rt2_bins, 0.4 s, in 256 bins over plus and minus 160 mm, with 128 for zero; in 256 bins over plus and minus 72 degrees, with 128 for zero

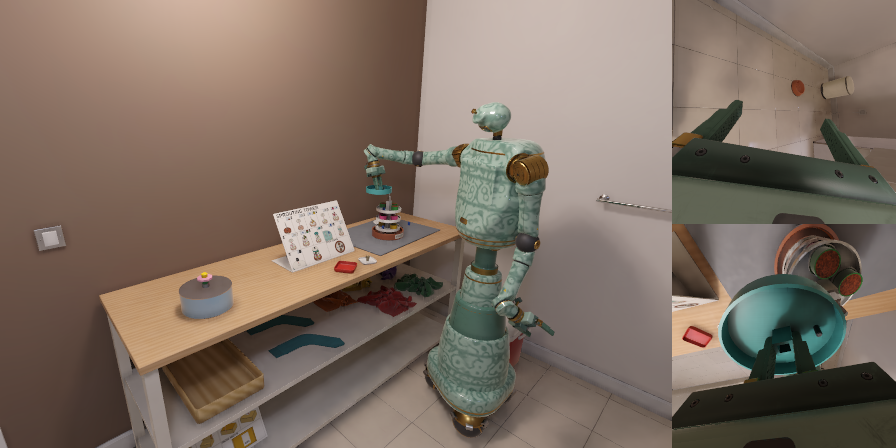R 400 -499 1182, -16 26 -95, -86 -51 1, 23. L -77 326 689, -76 26 -60, -18 80 57, 110. Base. Camera 1065 1472 1621, -19 -93 -30, -98 20 0

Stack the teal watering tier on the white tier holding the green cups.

0 89 108 128 128 128 128 254 128 128 128 128 128 128 0 128 128 128
